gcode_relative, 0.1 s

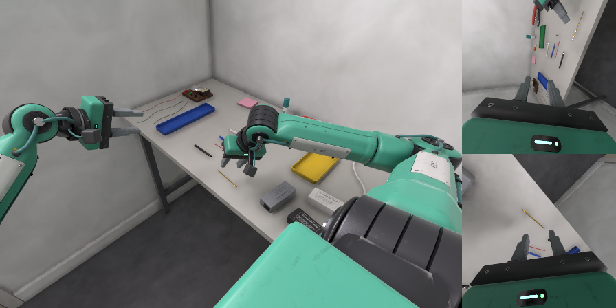R 477 -431 81, 46 2 -89, 51 82 28, 42. L 638 -246 244, 6 -91 -41, 3 42 -91, 36. Camera 114 -62 573, 53 -53 -66, -71 -71 0

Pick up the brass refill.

T1 G91 G1 X0.2 Y-0.2 Z-4.5 A-2.3 B1.0 C3.4 S41.9
T2 G91 G1 X-0.6 Y-9.9 Z-1.7 A-0.2 B-2.8 C-1.2 S36.0
